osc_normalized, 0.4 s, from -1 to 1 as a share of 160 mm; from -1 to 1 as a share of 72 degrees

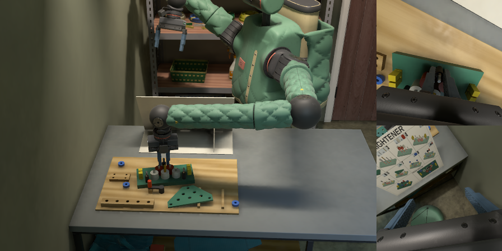R 550 -21 329, 33 27 -90, 64 -77 0, 110. L 774 404 49, 0 0 -100, -94 33 0, 18. Base. Camera 1322 1781 1140, -36 -77 -53, -90 44 -2

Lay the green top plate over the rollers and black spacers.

[-0.001, 0.001, 0.001, 0.000, 0.000, 0.000, -1.00, 0.000, 0.012, 0.284, 0.002, 0.010, 0.056, 0.67, 0.000, 0.000, 0.000]
